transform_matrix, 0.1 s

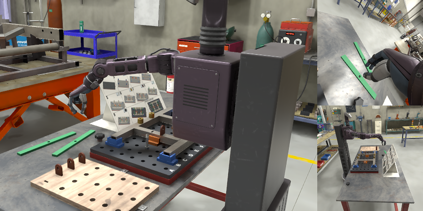R 660 -127 143, 0 -1 -100, 89 45 0, 16, tips 12 25 105, 20 53 106, 5 54 105, -8 34 55, -18 32 50. Base. Camera -290 788 588, 50 -81 -31, -84 -54 3
matrix: -0.447 0.895 0.000 0.660 0.895 0.447 -0.011 -0.127 -0.010 -0.005 -1.000 0.143; gripper: 0.016; thumb: 0.012 0.025 0.105; index: 0.020 0.053 0.106; middle: 0.005 0.054 0.105; ring: -0.008 0.034 0.055; little: -0.018 0.032 0.050
base: 0.000 0.000 0.000

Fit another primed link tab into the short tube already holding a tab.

matrix: -0.602 0.798 0.001 0.658 0.798 0.602 -0.010 -0.087 -0.009 -0.005 -1.000 0.143; middle: 0.005 0.053 0.105; ring: -0.009 0.034 0.055; little: -0.017 0.032 0.049
